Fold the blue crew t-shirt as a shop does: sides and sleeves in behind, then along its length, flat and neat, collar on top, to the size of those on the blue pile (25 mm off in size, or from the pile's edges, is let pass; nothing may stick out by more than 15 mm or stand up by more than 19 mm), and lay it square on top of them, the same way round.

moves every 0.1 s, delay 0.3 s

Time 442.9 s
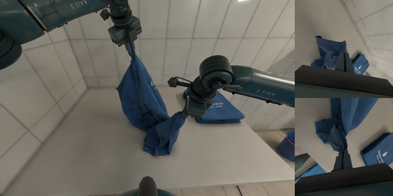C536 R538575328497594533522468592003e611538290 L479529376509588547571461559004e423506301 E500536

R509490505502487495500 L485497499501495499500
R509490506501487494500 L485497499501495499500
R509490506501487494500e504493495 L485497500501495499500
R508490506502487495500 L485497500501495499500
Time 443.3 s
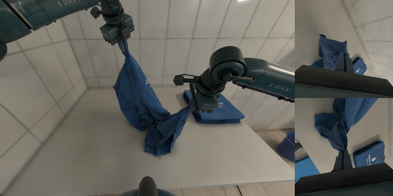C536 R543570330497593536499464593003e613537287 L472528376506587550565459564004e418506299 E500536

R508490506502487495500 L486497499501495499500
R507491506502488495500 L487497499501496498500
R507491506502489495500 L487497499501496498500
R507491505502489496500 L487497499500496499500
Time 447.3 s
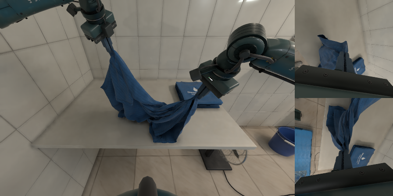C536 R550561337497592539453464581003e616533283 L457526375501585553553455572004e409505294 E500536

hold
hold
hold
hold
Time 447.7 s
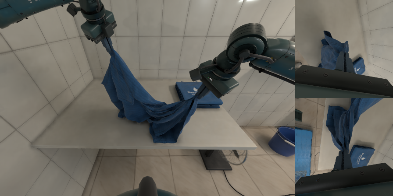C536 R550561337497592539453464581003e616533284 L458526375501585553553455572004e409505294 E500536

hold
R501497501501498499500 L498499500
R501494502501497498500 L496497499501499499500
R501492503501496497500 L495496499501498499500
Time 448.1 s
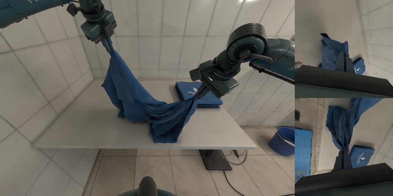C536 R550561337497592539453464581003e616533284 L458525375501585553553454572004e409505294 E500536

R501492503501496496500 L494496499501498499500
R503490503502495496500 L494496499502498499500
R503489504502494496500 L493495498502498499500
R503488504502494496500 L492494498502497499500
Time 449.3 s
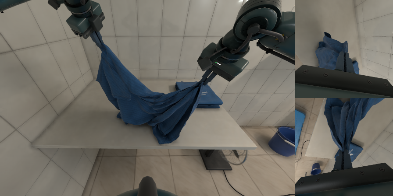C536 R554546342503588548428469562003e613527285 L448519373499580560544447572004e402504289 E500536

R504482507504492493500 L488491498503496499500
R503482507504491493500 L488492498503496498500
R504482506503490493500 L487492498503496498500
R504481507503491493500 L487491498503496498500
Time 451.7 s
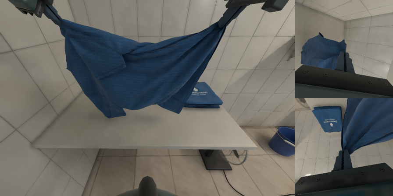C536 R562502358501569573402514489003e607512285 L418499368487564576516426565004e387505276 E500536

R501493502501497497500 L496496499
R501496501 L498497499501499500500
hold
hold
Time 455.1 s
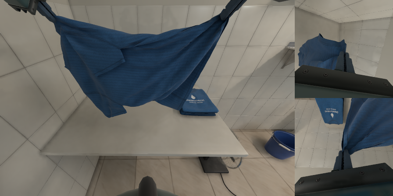C536 R562498360500567574403519483003e607510284 L415498367486562577514424563004e386505274 E500536

R499513499499500501500 L505494499501500499500
R498515500499500501500 L505494498
R498516500499500502500 L504493498
R497517499 L505492498501500500500
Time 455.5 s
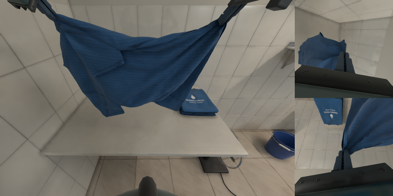C536 R562503359500567574403518483003e608513284 L416496367487562577514424563004e387504274 E500536

R497518499499500502500 L506492498
R496521499499500502500 L507492498501500499500
R496521499500500502500 L507491498502500499500
R495522499500500502500 L507491498
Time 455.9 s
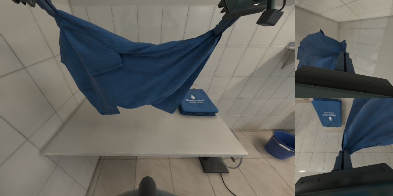C536 R561510359498568573403515483003e611517284 L419493366487561578514423562004e389502275 E500536

R494523499499500503500 L507491498
R493524500499500503500 L508490498501500500500
R493524500499500503500 L509490498
R493525499499500503500 L509490497502500499500
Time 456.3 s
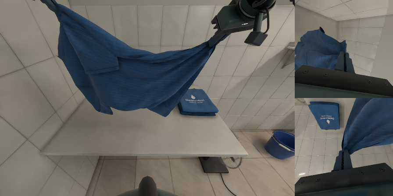C536 R558520359496568573402512484003e613521283 L422489365487560579514422561004e391500275 E500536

R492525499499500504500 L509489497502501499500
R491525499499500504500 L510489498
R490526499499500504500 L510490498501500500500
R490526499499500504500 L510490497502500500500
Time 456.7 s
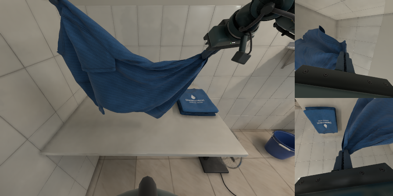C536 R555531359493569572402507484003e615526283 L426485364488558580514421559004e393498276 E500536

R489526499499500504500 L510489497502500499500
R488526499499501505500 L510488497
R488526499499501505500 L511489497501501499500
R487526499499500505500 L512489497502501500500
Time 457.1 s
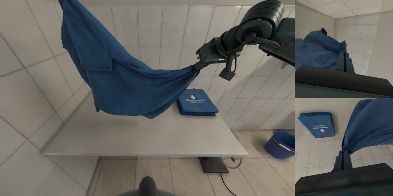C536 R551543359489569571401501484003e616531283 L430480363488557581514420558004e396495276 E500536

R486526499499500505500 L511489497502500500500
R484526499499500505500e499509503 L511489497
R483525499499501506500e496507505 L511490497501500499500
R481525499499501507500 L512490497502501499500
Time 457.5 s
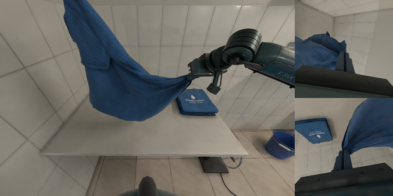C536 R545554358485569570401493486003e616536284 L435475362489555583514419556004e400493277 E500536

R480525499499500507500 L512490497
R479524499499500506500 L512490497
R479524499498501506500 L512490497501500500500
R478524499498501507500 L512490498502500500500
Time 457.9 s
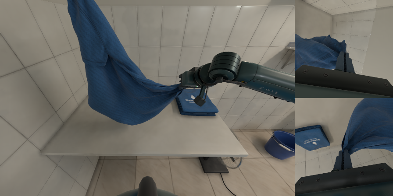C536 R537566358479569570402484487003e614541287 L440471361490554583514418555004e403490277 E500536

R477522499498501507500 L512490497502500499500
R477521499498500507500 L512490497
R478520499498500507500 L512491497501501499500
R478519499498500507500 L512491497501501500500
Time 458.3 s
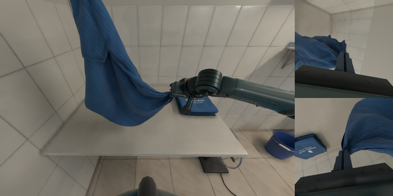C536 R527576358474568568404474489003e610547291 L446467360490553584514417554004e408487277 E500536

R478518499498501507500 L511491497
R478516499498501507500 L512492497502500500500
R479515498498500506500 L512492497
R479514498498500506500 L511492497501501499500
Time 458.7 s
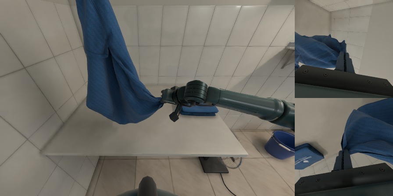C536 R517585357467567566407464491003e605553295 L451463358491552585514416553004e412485277 E500536

R479513499498500506500 L511492498
R479512499498500507500 L510493498501500499500
R480511499498500507500 L511494498
R481511499498500506500 L510493498501500500500
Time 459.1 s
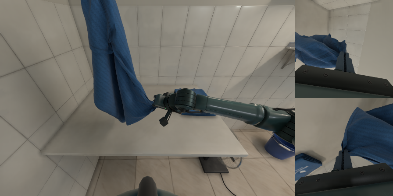C536 R508591357462566564411456492003e599559297 L456460357492551586514416552004e416483277 E500536

R480509499498500506500 L509494498501501500500
R481509499498500506500 L508494498
R482507499498500505500 L508495498
R484507498498500505500 L509495497501500499500
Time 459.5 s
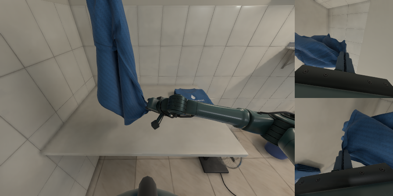C536 R499596357456564562415447494003e594564299 L460457356492550586514415551004e420481277 E500536

R485506499498500505500 L508495498
R485506499498500505500 L507495498501500500500
R487505500498500504500 L505496498501500500500
R489504499498500503500 L505496499
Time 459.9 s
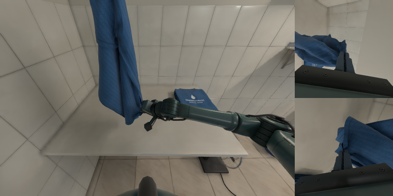C536 R492599356451563560420441496003e590568300 L464455356493550586513415550004e423480277 E500536

R491503499498500503500 L504497499
R494502500 L503498499
hold
hold
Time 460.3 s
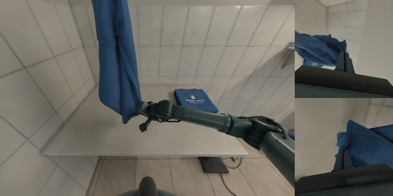C536 R487601356448562559423437498003e586570301 L466454355493549587514414550004e426479277 E500536

hold
hold
hold
hold
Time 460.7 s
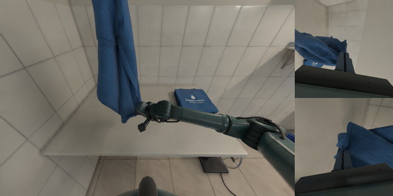C536 R486601356447562559423436498003e586571301 L466454355493549587514414550004e426479277 E500536

hold
hold
hold
hold
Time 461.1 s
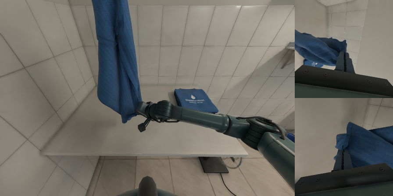C536 R486601356447562559423436498003e586571301 L466454355493549587514414550004e426479277 E500536

hold
hold
hold
hold
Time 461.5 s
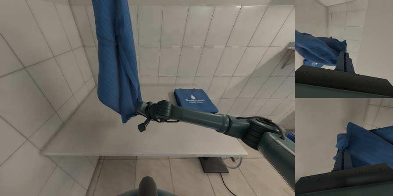C536 R486601356447562559423436498003e586571301 L466454355493549587514414550004e426479277 E500536

hold
R500501499500500500510
R501501499500500501517
R502501499
R502500499499500501513
R502501498499501502500
R503501497499501503511 L500500500
R503502497498501503500
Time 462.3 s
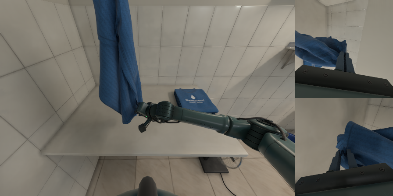C536 R487602356447561558424436498024e587571300 L466454355493549587514414550004e426479277 E500536

R504502498498501503506
R504501497498501504500
R505501497497502505500
R506501496495503507500
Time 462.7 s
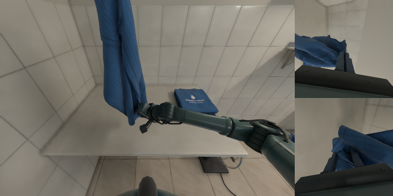C536 R488602355445560558426432501044e589573299 L466454355493549587514414550004e426479277 E500536

R508501496494504509500e512503492
R509501495493505511500
R510502494491506512500
R510501495490506513500
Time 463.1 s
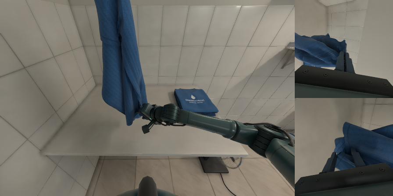C536 R490603353442559557433426508044e593574296 L466454355493549587514414550004e426479277 E500536

R511501495490506514500
R510502495489506514500
R510502495489505513500
R509502496489505512500
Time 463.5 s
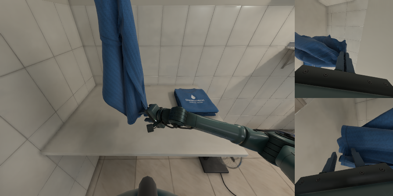C536 R495603351436554554449417524044e599578290 L466454355493549587514414550004e426479277 E500536

R508502496489505512500
R506502496490504511500
R506501497490504510500
R506502496490504510500
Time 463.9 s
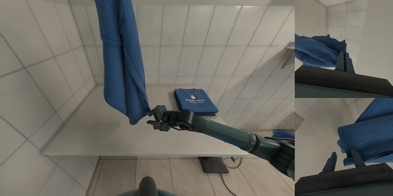C536 R499604349430550551469414541044e603580284 L466454355493549587514414550004e426479277 E500536

R506502497490504510500
R505502497490503509500
R505502497490503508500
R505502498491503508500
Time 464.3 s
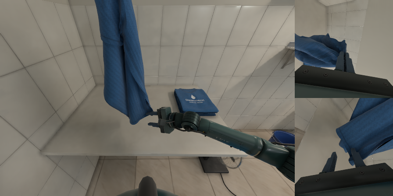C536 R501605347426546548485418556044e606581281 L466454355493549587514414550004e426479277 E500536

R504502498491503508500
R503502498491503507500
R503502498492503507500
R503501498493502506500
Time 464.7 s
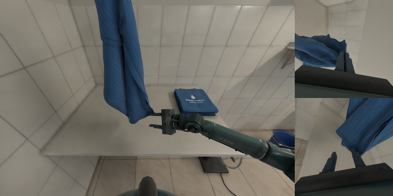C536 R504606346422543546499426568044e608581278 L466454355493549587514414550004e426479277 E500536

R503501498493502505500
hold
hold
hold
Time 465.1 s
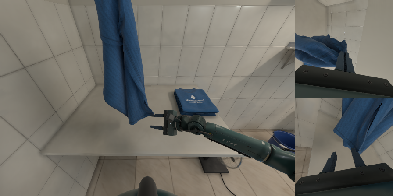C536 R505606345420541544508435576044e609581277 L466454355493549587514414550004e426479277 E500536

hold
hold
hold
hold
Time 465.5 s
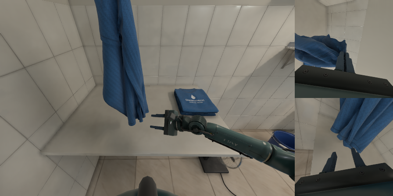C536 R505606345420541543510437577044e609581277 L466454355493549587514414550004e426479277 E500536

hold
hold
hold
hold
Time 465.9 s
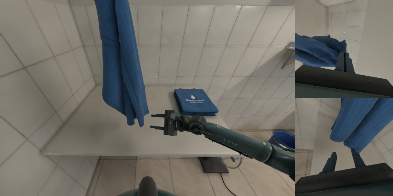C536 R505606345420541543510437577044e609581277 L466454355493549587514414550004e426479277 E500536

hold
hold
hold
hold
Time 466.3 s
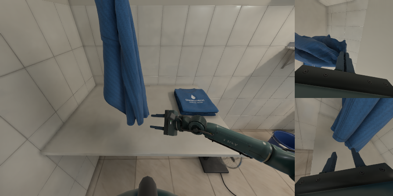C536 R505606345420541543510437577044e609581277 L466454355493549587514414550004e426479277 E500536

hold
hold
hold
hold
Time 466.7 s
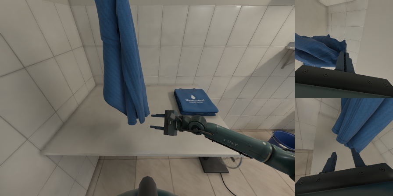C536 R505606345420541543510437577044e609581277 L466454355493549587514414550004e426479277 E500536

hold
hold
hold
hold
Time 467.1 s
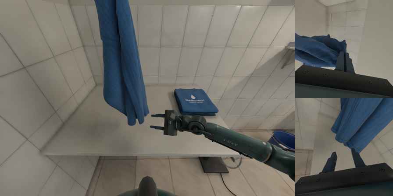C536 R505606345420541543510437577044e609581277 L466454355493549587514414550004e426479277 E500536

hold
hold
hold
R499499499498502501500
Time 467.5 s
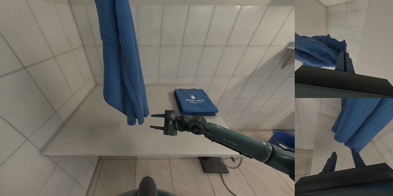C536 R505606345420541543510437577044e609581277 L466454355493549587514414550004e426479277 E500536

R499498497496504503500
R498497495495506504500
R498497495494508504500
R497497495493509504500e495512492
R497496495492509505500e494513492
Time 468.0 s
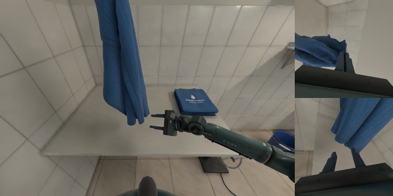C536 R505606344420540545515441579044e609583275 L466454355493549587514414550004e426479277 E500536

R496495494491510505500
R496496495490511505500
R496496496490512506500
R496496497490513507500
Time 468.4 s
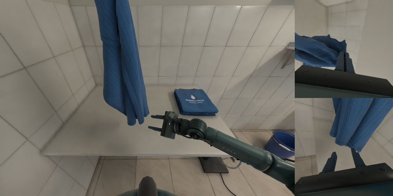C536 R503605342424541551529451582044e606590271 L466454355493549587514414550004e426479277 E500536

R496496497491513507500
R495496498491512508500
R494496499491511508500
R494496499492511507500
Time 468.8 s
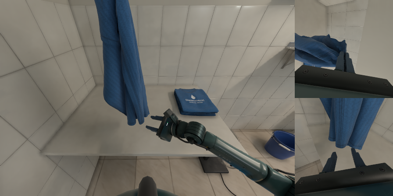C536 R502603340431542559549467581044e599599267 L466454355493549587514414550004e426479277 E500536

R494497499493511507500
R494498500493510507500
R495498500493509506500
R494497500494508505500
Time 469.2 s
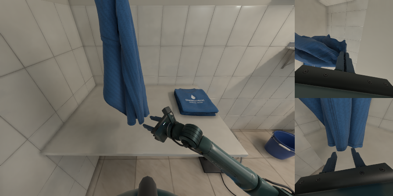C536 R499601339437542565565484574044e589607263 L466454355493549587514414550004e426479277 E500536

R494495501496506504500e460520482
R498498501497505503500e441526466
R501502500e458517473
R501502500499501500500e485505490
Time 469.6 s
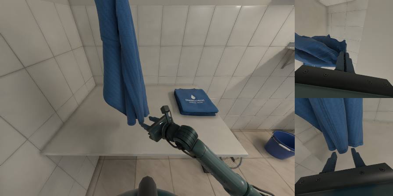C536 R496600339442543569575496566044e577613259 L466454355493549587514414550004e426479277 E500536

hold
hold
hold
hold
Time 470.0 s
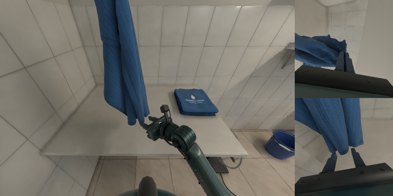C536 R496600339443544569577500563044e566617252 L466454355493549587514414550004e426479277 E500536

hold
hold
hold
hold
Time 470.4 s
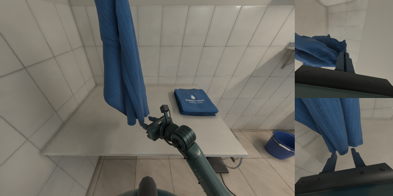C536 R496600339443544569577500563044e566617252 L466454355493549587514414550004e426479277 E500536

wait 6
R500500500500499501503
R499501501501498501500
R498501502501497501500
R498501502501496501500
R497502502502495501500
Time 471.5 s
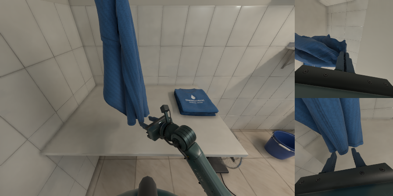C536 R496600340442543569576500565047e567617252 L466454355493549587514414550004e426479277 E500536

R496502503502495501500
R495502504501497501500
R495503505
R494503505
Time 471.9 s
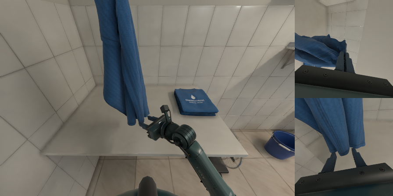C536 R495601341436541566572500570047e570616254 L466454355493549587514414550004e426479277 E500536

R494504506
R494504506
R494503505
R495503505
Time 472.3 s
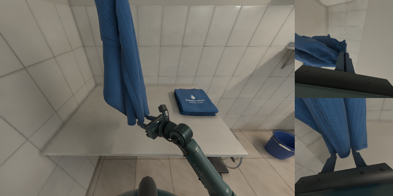C536 R492603343436540565571500570047e568616256 L466454355493549587514414550004e426479277 E500536

R496502504
R498501502
hold
hold
